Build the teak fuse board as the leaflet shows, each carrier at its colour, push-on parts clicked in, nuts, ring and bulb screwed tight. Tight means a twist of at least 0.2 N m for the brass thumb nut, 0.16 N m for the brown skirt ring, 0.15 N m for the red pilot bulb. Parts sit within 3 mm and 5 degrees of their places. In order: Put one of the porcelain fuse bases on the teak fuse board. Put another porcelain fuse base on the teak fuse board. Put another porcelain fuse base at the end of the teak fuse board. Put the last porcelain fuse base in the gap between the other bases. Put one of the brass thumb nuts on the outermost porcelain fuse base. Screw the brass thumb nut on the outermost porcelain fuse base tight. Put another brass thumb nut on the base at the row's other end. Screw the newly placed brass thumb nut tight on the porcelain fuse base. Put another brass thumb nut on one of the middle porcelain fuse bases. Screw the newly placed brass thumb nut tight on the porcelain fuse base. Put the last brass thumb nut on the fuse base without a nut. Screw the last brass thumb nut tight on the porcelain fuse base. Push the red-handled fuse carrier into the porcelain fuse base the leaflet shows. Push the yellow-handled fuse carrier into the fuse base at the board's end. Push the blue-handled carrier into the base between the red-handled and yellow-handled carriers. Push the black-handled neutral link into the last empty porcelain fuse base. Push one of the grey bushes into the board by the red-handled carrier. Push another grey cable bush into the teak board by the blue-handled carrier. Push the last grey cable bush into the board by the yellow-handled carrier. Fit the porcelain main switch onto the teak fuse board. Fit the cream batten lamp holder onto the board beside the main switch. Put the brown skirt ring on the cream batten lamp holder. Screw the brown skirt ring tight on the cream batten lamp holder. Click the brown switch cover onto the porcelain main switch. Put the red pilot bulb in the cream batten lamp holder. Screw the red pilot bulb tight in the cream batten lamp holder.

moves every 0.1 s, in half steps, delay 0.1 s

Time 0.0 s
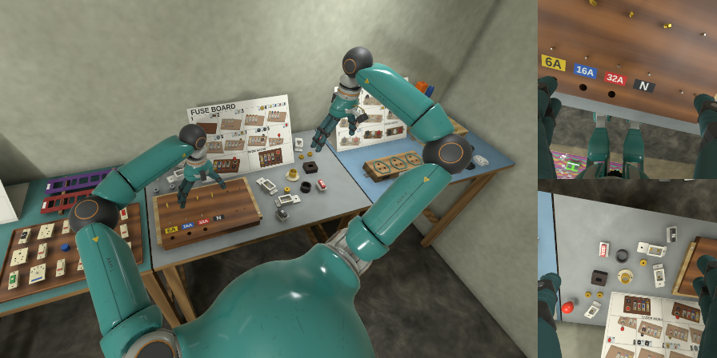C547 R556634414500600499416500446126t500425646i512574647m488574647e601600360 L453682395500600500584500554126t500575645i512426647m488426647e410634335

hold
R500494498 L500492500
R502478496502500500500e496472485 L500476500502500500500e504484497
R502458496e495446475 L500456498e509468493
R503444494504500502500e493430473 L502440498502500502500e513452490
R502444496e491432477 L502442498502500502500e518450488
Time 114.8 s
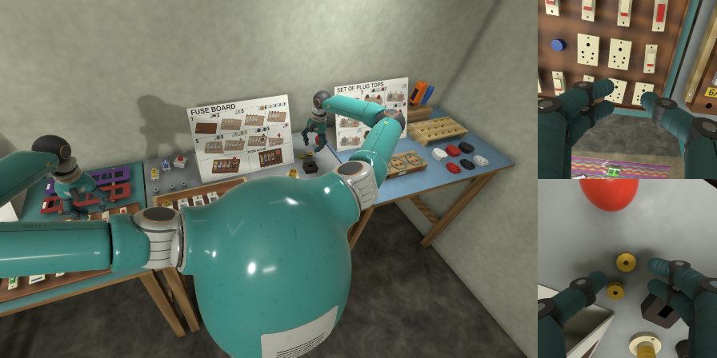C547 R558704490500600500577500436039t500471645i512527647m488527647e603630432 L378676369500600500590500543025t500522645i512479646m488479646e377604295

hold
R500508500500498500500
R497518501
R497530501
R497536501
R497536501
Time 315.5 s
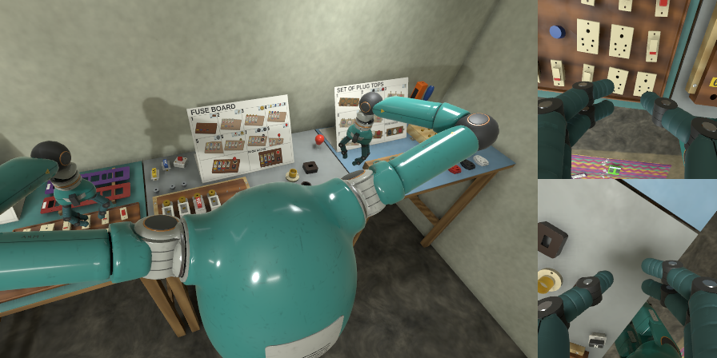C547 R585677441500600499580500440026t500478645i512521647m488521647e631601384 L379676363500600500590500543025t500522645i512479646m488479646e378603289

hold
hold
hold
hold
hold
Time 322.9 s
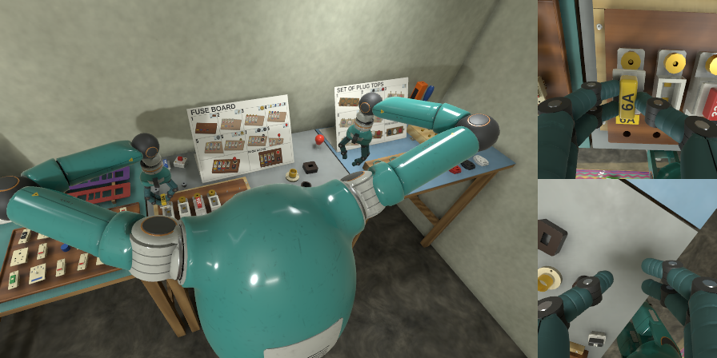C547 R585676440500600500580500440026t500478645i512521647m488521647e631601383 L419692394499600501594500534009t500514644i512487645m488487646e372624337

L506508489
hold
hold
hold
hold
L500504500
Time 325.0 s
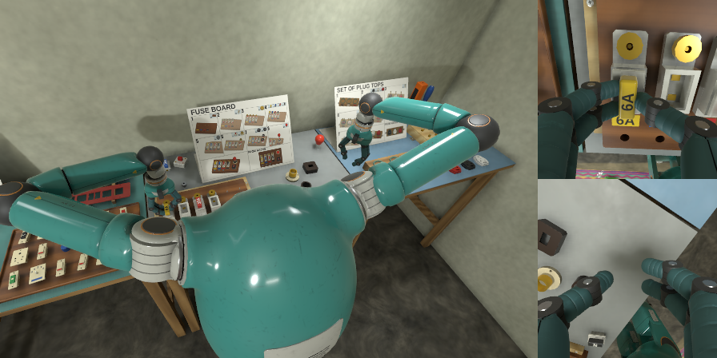C547 R585677440500600500580500440026t500478645i512521647m488521647e631601384 L421700391499600501594501534009t500514644i512487645m488487645e371628337

L501524498
L499500502
L498500499
hold
hold
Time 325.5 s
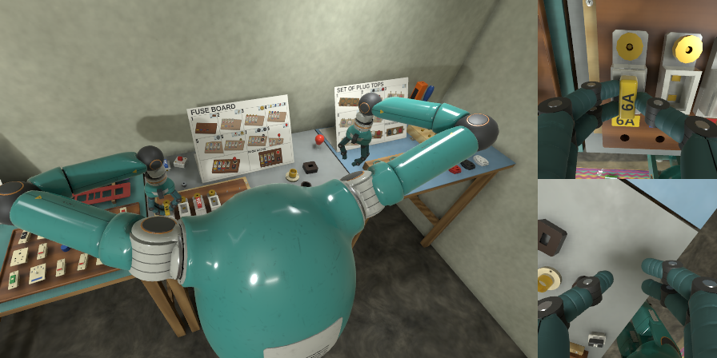C547 R585677440500600500580499440026t500478645i512521647m488521647e631601384 L421700391499600500594501534009t500514644i512487645m488487645e371628337

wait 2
L501500498t500474486i500521491m500521491
R500502500 Lt500489495i500509497m500509497
Lt500501500i500499500m500499500
L501496498t500502500i500498500m500498500
L501482498t500502500i500497500m500497500
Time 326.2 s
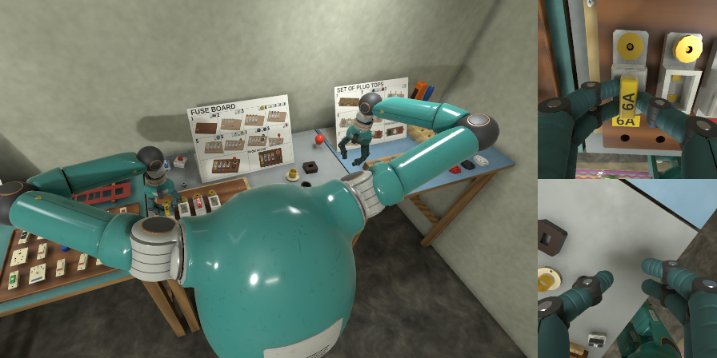C547 R585677440500600500580500440026t500478645i512521647m488521647e631601383 L421700391499600500594501534013t500516644i512486646m488486646e371628337

L499466504500494500500t500499500i500500499m500500499
L494460521500474500500t500502500i500497500m500497500
L487464540501448498500t500506500i500493500m500493500
L483478558501424498500t500507501i500492501m500492501
L480490571500406500500t500506501
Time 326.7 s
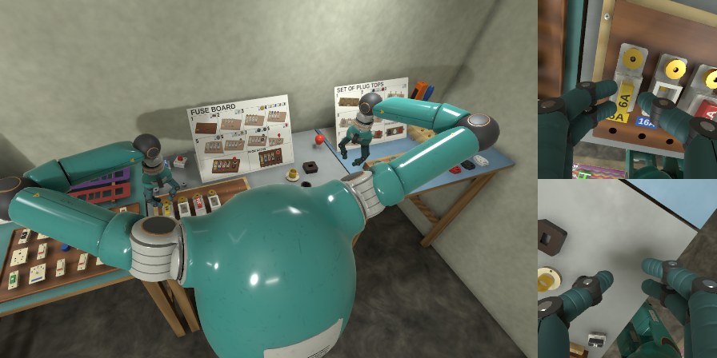C547 R585677440500600500580500440026t500478645i512521647m488521647e631601383 L419692397500600501582500558022t500520645i512481646m488481646e372625338

L477498577500400500500e518506549
L477500577500400500500e518504548
L478504575500398500500t500501500i500499500m500499500e521508546
L478508575500398500500e523512547
L476508574502398501500
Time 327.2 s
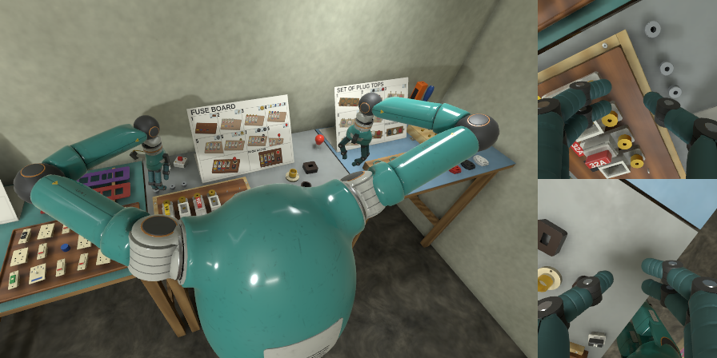C547 R585676440500600500580500440026t500478645i512521647m488521647e631601383 L412692419500600499493501600031t500525645i512477646m488477646e378627354

L476510574502400501500
L478508575502400501500
L477508577502398501500
L478510575502398501500
L478512575502400501500
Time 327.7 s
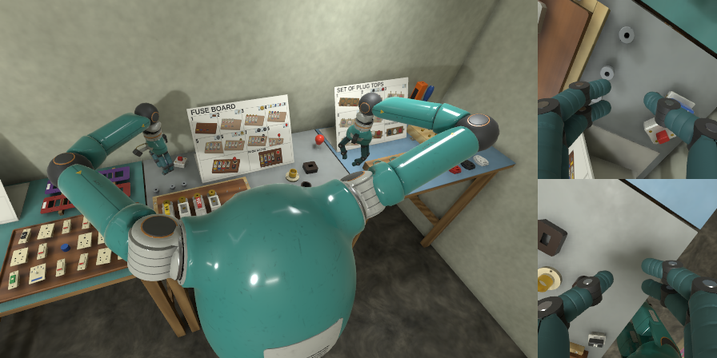C547 R585677440500600500580500440026t500478645i512521647m488521647e631601384 L407694437500600499421501561031t500525645i512476646m488476646e385630364

L476512574502400501500
L478514571502402501500
L482514559502418501500
L488512544501438503500
L491512531501458503500
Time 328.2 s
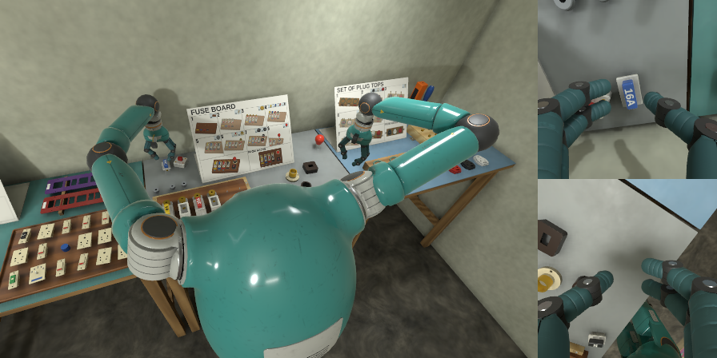C547 R585677440500600500580500440026t500478645i512521647m488521647e631601384 L401698455500600500402500481031t500525645i512476646m488476646e399634379

L493510523502472501500
L494510515500484500500
L496508509500490500500
hold
hold
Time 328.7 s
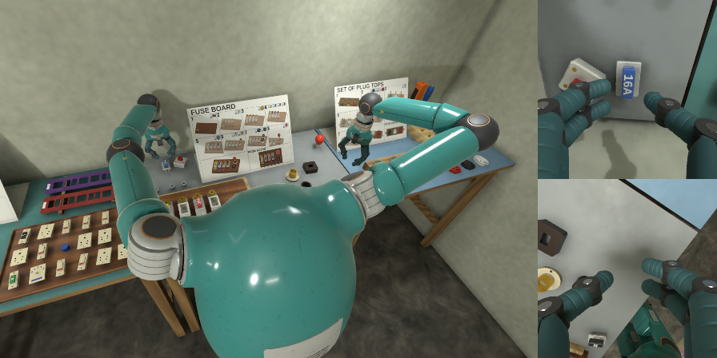C547 R585677440500600500580500440026t500478645i512521647m488521647e631601384 L400700459500600500408500462031t500525645i512476646m488476646e408635385

hold
L500514500
L500528500500502500500
L500540500
L499542502
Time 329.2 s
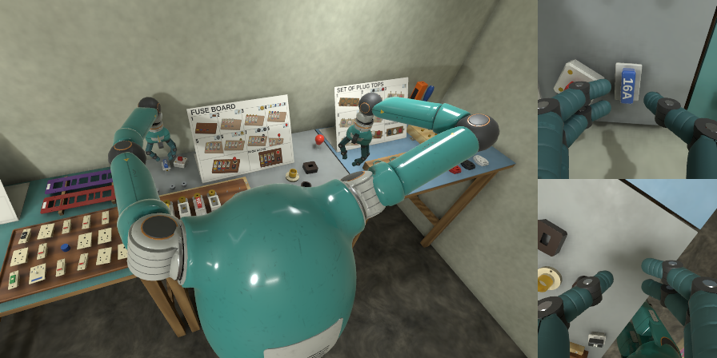C547 R585677440500600500580500440026t500478645i512521647m488521647e631601384 L400704459500600500407500462031t500525645i512476646m488476646e409637386

L499534502
L500522500
hold
hold
L500500500
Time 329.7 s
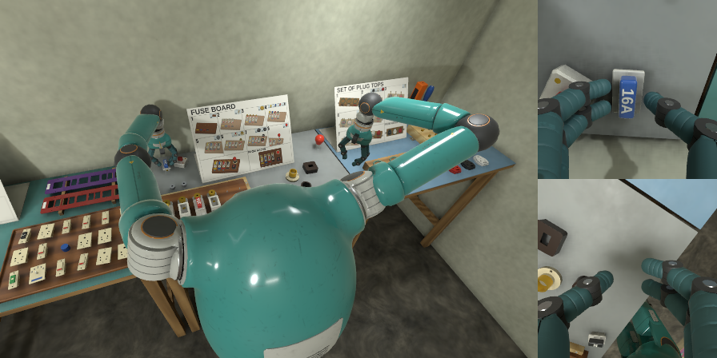C547 R585677440500600500580500440026t500478645i512521647m488521647e631601384 L400710459500600500407500463031t500525645i512476646m488476646e411641386

hold
Lt500496500i500504500m500503500
Lt500495500m500504500
L500502500i500504500m500504500
Lt500495500i500504500m500504500
Lt500495500i500504500m500504500
Lt500495500i500504500m500504500
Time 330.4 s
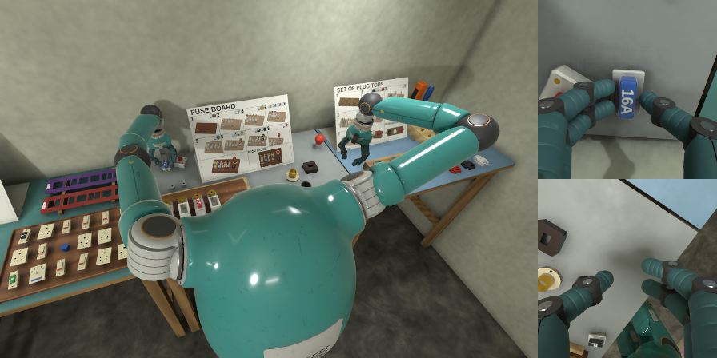C547 R585677440500600500580500440026t500478645i512521647m488521647e631601384 L400711459500600500407500462020t500519645i512481646m488481646e411641386

Lt500495500i500504500m500504500
Lt500495500i500504500m500504500
Lt500501500i500505500m500504500
Lt500492497i500505498m500505498
Lt500479490i500514494m500514494
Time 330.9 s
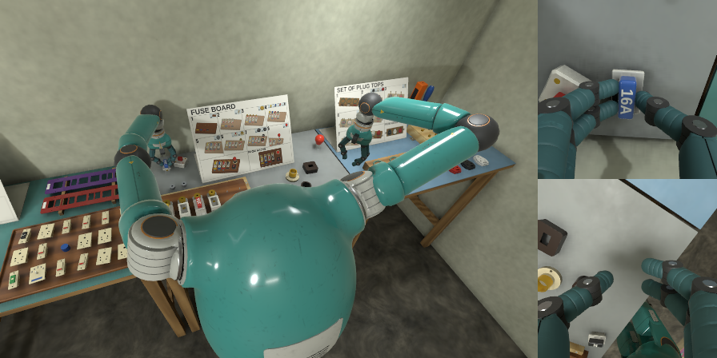C547 R585677440500600500580500440026t500478645i512521647m488521647e631601384 L400711459500600500407500462013t500515646i512485647m488485647e411641386

Lt500468481i500522489m500522489
Lt500468480i500524488m500524488
Lt500468480i500526487m500525488
Lt500469481
hold
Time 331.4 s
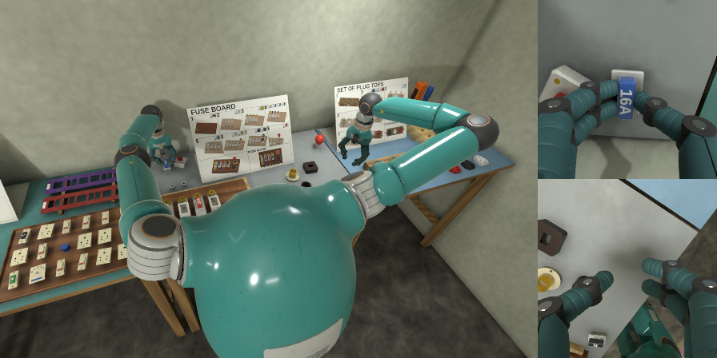C547 R585677440500600500580500440026t500478645i512521647m488521647e631601384 L400711459500600500407500462009t500512645i512486646m488486646e411641386

L500498500
L500490500
L500480500500502500500
L501470496500510500500
L505462491500522500500
L509460482500538500500
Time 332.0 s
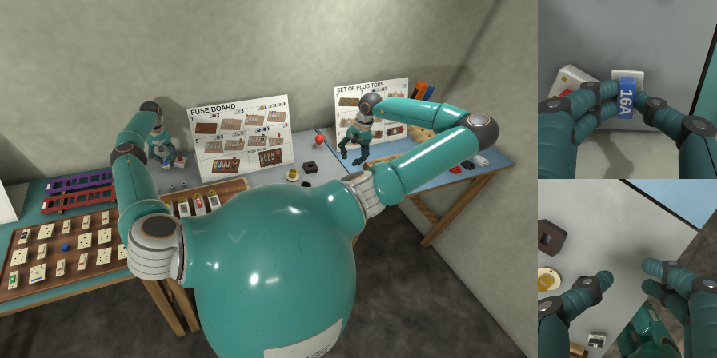C547 R585677440500600500580500440026t500478645i512521647m488521647e631601384 L400705459500600500405500470009t500512645i512486646m488486646e407638385

L515462471500556500500
L523466455500574500500
L531470441500590500500
L534476432498598499500
L538480427498602499500
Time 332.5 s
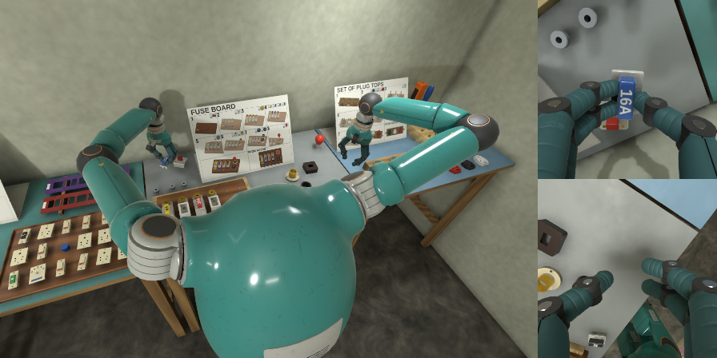C547 R585677440500600500580500440026t500478645i512521647m488521647e631601384 L406697448499600501405499531009t500512645i512486646m488486646e395633376

L540484427498602499500
L541488426498602499500
L539492425498604499500
L539494425498604499500
L541494426498602499500
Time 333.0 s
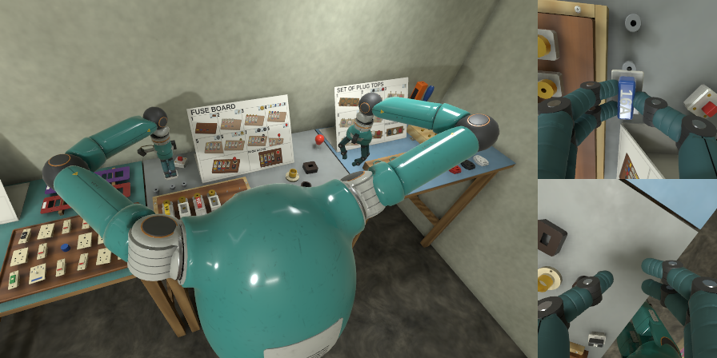C547 R585677440500600500580500440026t500478645i512521647m488521647e631601384 L416693428500600501470499595009t500512645i512486646m488486646e383630363

L541494426498602499500
L539496425498602499500e482486470
L539498425498604499500
L537498429498598499500
L535498436500590500500
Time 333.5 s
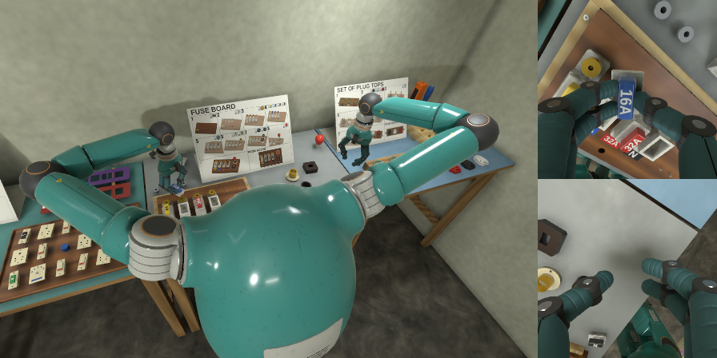C547 R585677440500600500580500440026t500478645i512521647m488521647e631601383 L428692406500600500567500574009t500512645i512486646m488486646e377627352

L529502447500574500500
L522506459498556499500
L514508473498538499500
L508510484498520499500
L505506491498508499500
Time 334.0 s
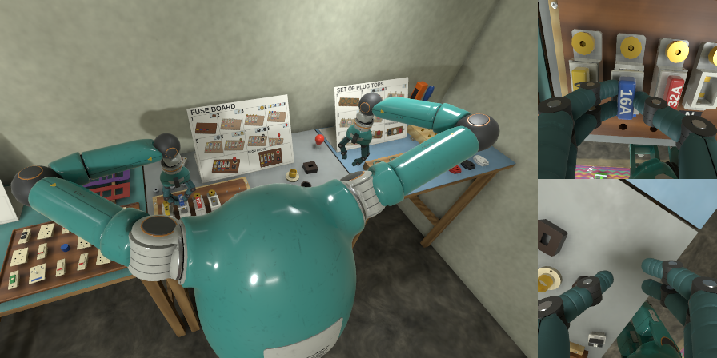C547 R585677440500600500580500440026t500478645i512521647m488521647e631601384 L433693396500600500593500536009t500512645i512486646m488486646e376628349

hold
L500500500
L500500500500500500500
hold
L500500500
hold
L499504502
L499508502500498500500
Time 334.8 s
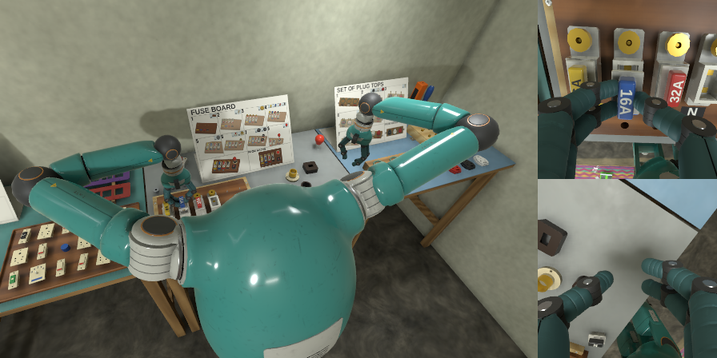C547 R585677440500600500580500440026t500478645i512521647m488521647e631601384 L434694396501600499594500534009t500512645i512486646m488486646e376628350

L499512502
L499512502
L500510500
L500510500
L502510501
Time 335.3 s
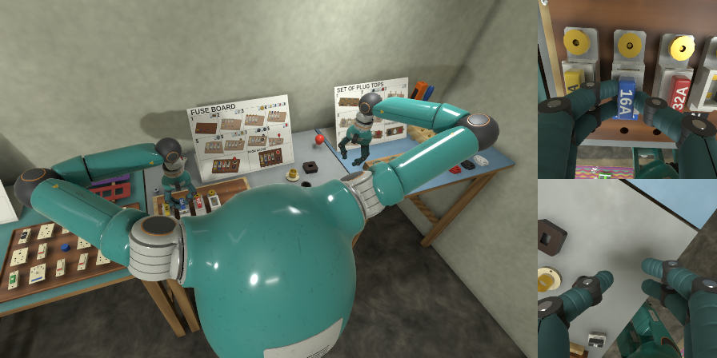C547 R585677440500600500580500440026t500478645i512521647m488521647e631601384 L434697396501600499594500535009t500512645i512486646m488486646e376630350

L502510501
L500512500
L500514500
L500514500
L500516500t500470482i500527486m500526487
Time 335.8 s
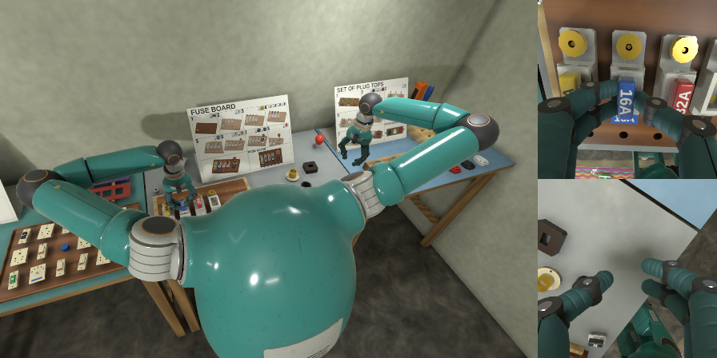C547 R585677440500600500580500440026t500478645i512521647m488521647e631601384 L434699396500600500594500535009t500512645i512486646m488486646e376631350

L500518500500500500500
L500522500
L501522498
L499522497t500469481i500525488m500525488
L499528497
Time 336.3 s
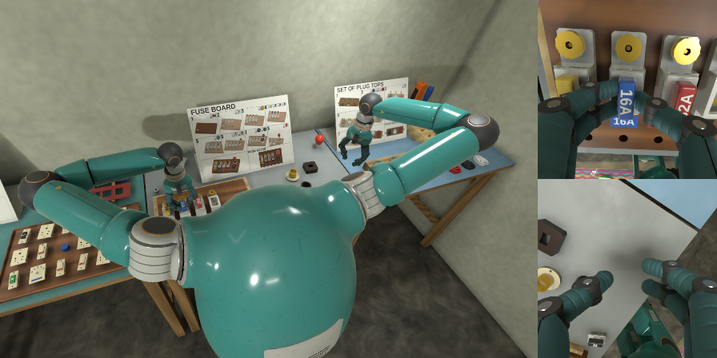C547 R585677440500600500580500440026t500478645i512521647m488521647e631601384 L434700396500600500594500535009t500512644i512486646m488486646e376632350

L500500500
hold
hold
L498500499502500501500
hold
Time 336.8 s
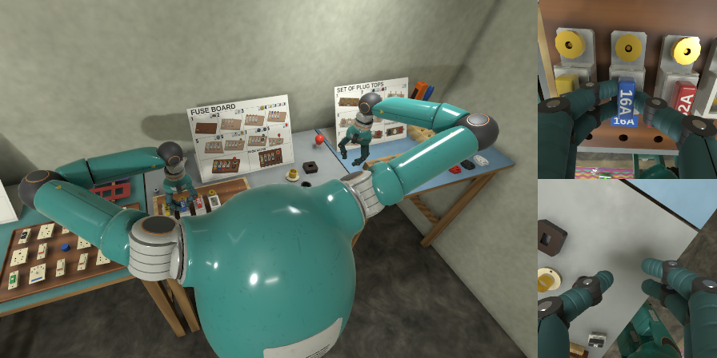C547 R585677440500600500580500440026t500478645i512521647m488521647e631601383 L434700396500600500594500535009t500512644i512486646m488486646e376632350

hold
Lt500480490i500516494m500516494
L499500497t500496499i500503499m500503499
Lt500501500i500499500m500499500
L500496500t500502500i500498500m500498500
L500484500t500503499i500496500m500496500
L504466500500498500500t500498499i500501500m500501500
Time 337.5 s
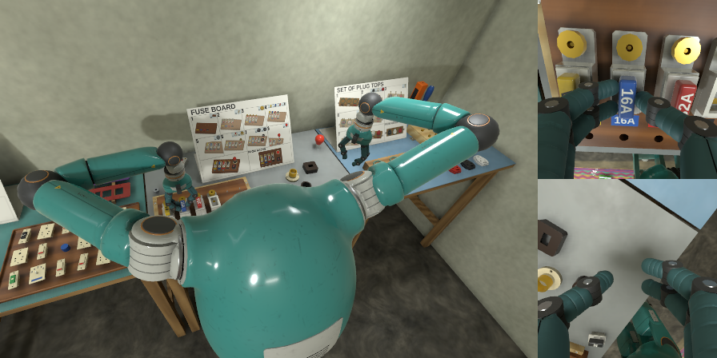C547 R585677440500600500580500440026t500478645i512521647m488521647e631601383 L434699396500600500594500535015t500516645i512484646m488484646e376632350

L522448504500486500500t500506500i500494500m500494500
L543442510500472500500t500508500i500494500m500494500
L570452518500458500500
L588470520500452500500t500505500i500496500
L584488521500456500500
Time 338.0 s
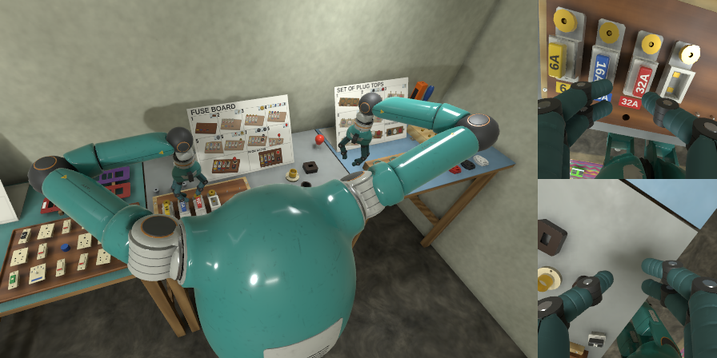C547 R585677440500600500580500440026t500478645i512521647m488521647e631601383 L445687399500600500583500556029t500523645i512478646m488477646e380627358

L565500516500466500500
L540508508500480500500
L518512503500490500500m500499500
L506508502
hold
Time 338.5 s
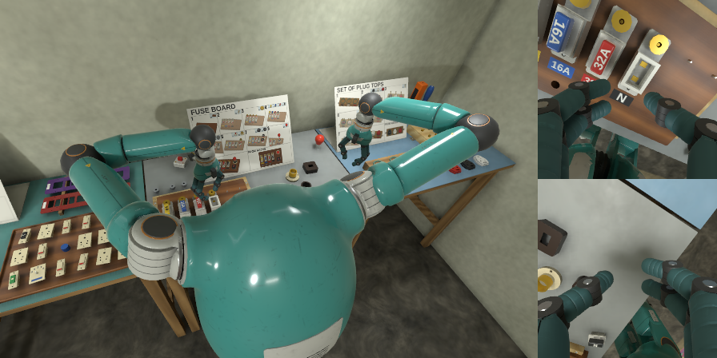C547 R585677440500600500580500440026t500478645i512521647m488521647e631601384 L457688402499600500568501573031t500525645i512476646m488476646e390629371

hold
hold
B499498500
B497494500
B493488500
B489481500
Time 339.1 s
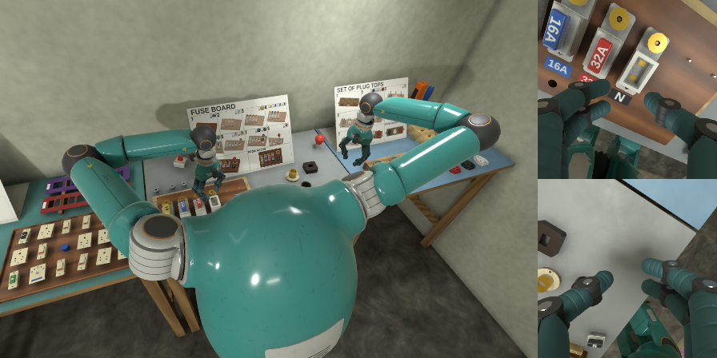C547 R587677440501600500580499440026t500478645i512521647m488521647e634601383 L460688402500600500568500573032t500525645i512476646m488476646e393629371

B486475500
B483470500
B481467500
B481465500
B481465500
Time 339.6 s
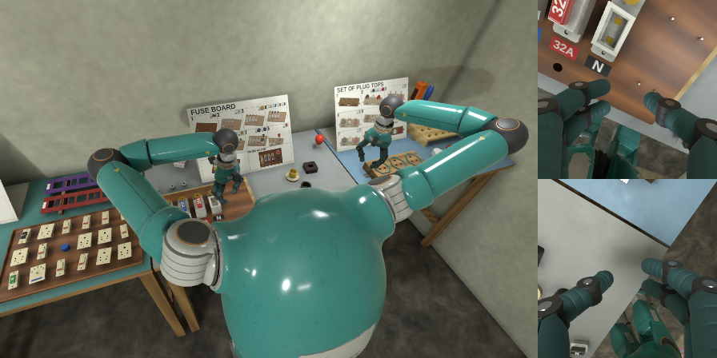C547 R606677437500600500580500440026t500478645i512521647m488521647e652601380 L478688398499600500568500573032t500525645i512476646m488476646e411629368

B481466500
B482469500
R498500499 B484473500
B487478500
B491483500
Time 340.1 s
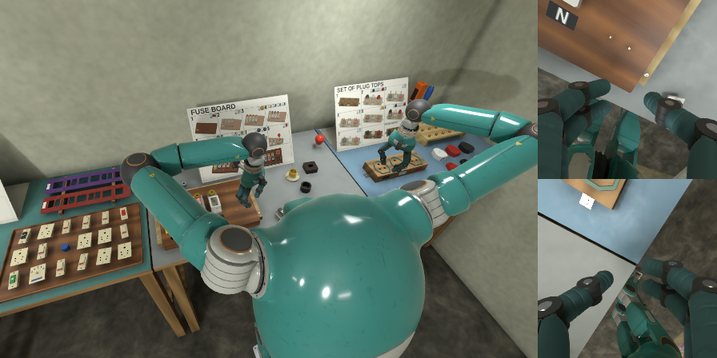C547 R623677434500600500580500440026t500478645i512521647m488521647e667601378 L496688396499600500568501573032t500525645i512476646m488476646e426629365

B495489500
hold
hold
hold
hold
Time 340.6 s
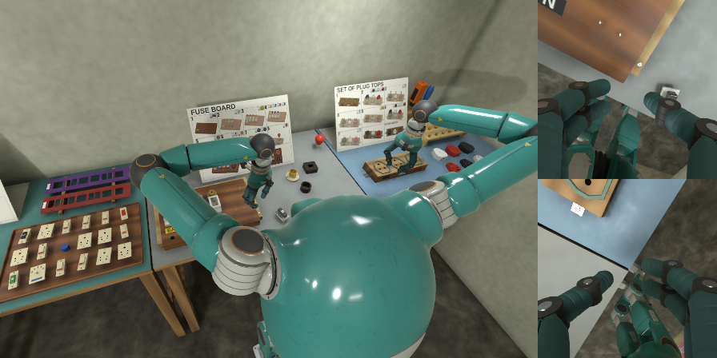C547 R627677434500600500580500440026t500478645i512521647m488521647e673601377 L499688395499600500568500573032t500525645i512476646m488476646e432629365

hold
hold
hold
hold
L512504502500502500500
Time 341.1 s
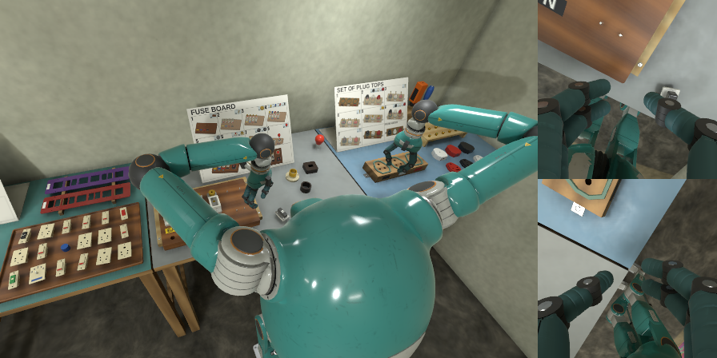C547 R627677434500600500580500440026t500478645i512521647m488521647e673601377 L499688395499600500568500573032t500525645i512476646m488476646e432629365

L528510506500504500500
L546518509500508500500
L560524512500510500500
L570530513501512498500
L573534515501512498500
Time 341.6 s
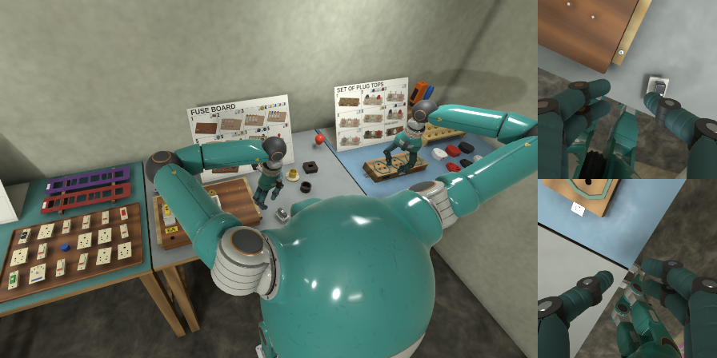C547 R627677434500600500580500440026t500478645i512521647m488521647e673601377 L510692398499600500573501569032t500525645i512476646m488476646e439632371

L562534512500510500500
L544528508500508500500
L526520505501506498500
L513514500
L504508500
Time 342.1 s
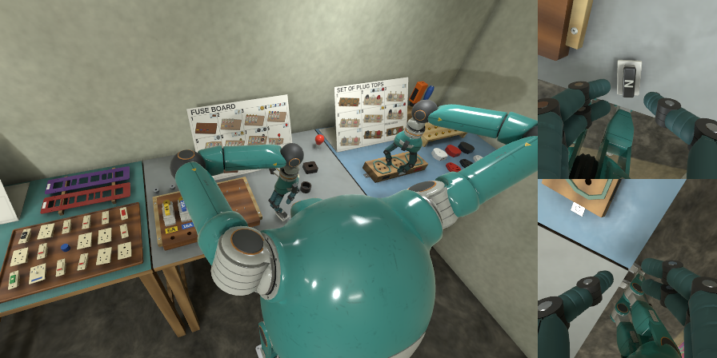C547 R627677434500600500580500440026t500478645i512521647m488521647e673601377 L523699400500600500578500563032t500525645i512476646m488476646e451637380

hold
hold
hold
L499512502
L499526502
L500538500
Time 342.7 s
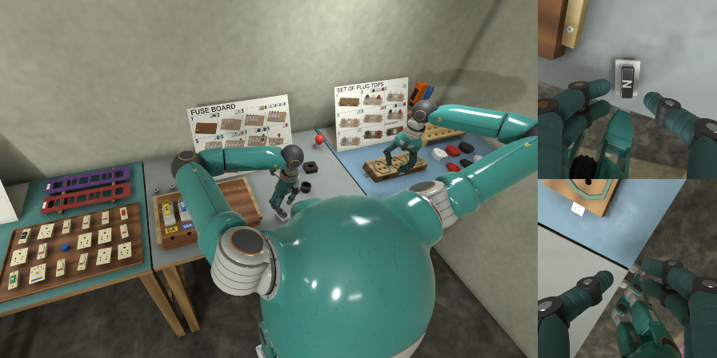C547 R627677434500600500580500440026t500478645i512521647m488521647e673601377 L523701400500600500578500563032t500525645i512476646m488476646e451638380

L500542500502498501500
L502532501
L500520500500500500500
L500510500
hold
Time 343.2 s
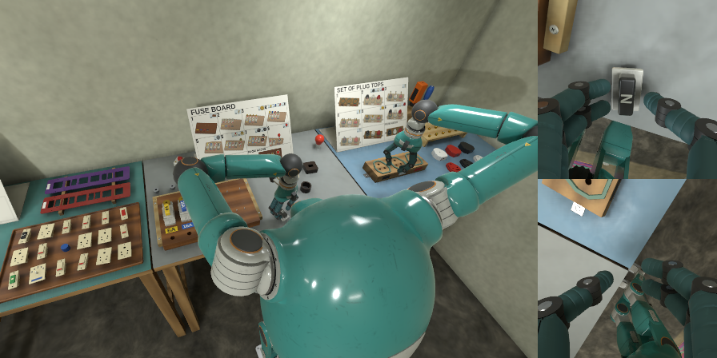C547 R627677434500600500580500440026t500478645i512521647m488521647e673601377 L523710400500600500578500563032t500525645i512476646m488476646e452643379

hold
hold
Lt500496500i500505500m500504500
L500502500
Lm500504500
Lt500496500i500505500m500504500
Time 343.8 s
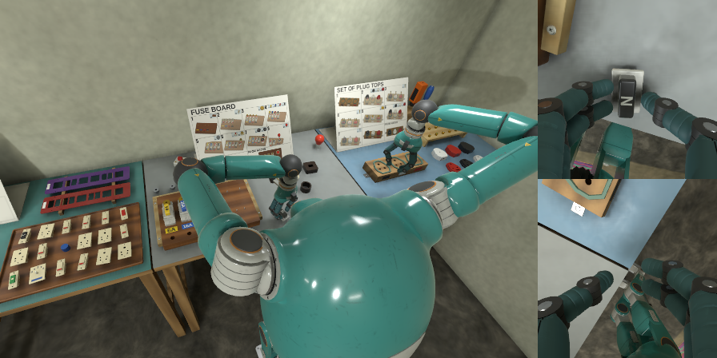C547 R627677434500600500580500440026t500478645i512521647m488521647e673601377 L523710400500600500578500563025t500522645i512480646m488479646e452644379

Li500505500m500504500
Lt500496500m500504500
Lt500496500i500505500m500504500
Li500505500m500504500
Lt500496500i500505500m500504500
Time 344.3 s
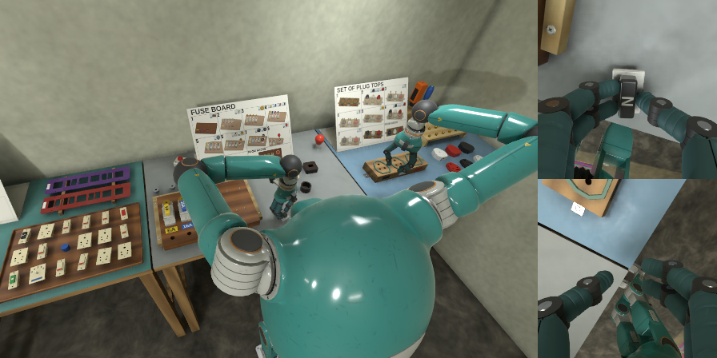C547 R627677434500600500580500440026t500478645i512521647m488521647e673601377 L523710400500600500578500563014t500516645i512486647m488485646e452644379

Lt500501500i500500499m500501500
Lt500489495i500510496m500508497
Lt500477488i500519491m500518492
Lt500468481i500526487m500525488
Lm500524488
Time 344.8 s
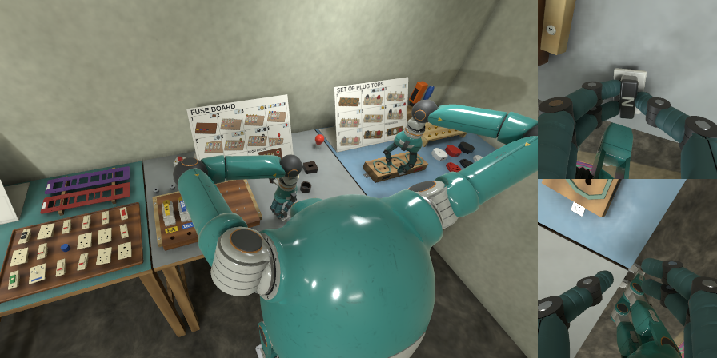C547 R627677434500600500580500440026t500478645i512521647m488521647e673601377 L523710400500600500578500563010t500514644i512487646m488487646e452644379

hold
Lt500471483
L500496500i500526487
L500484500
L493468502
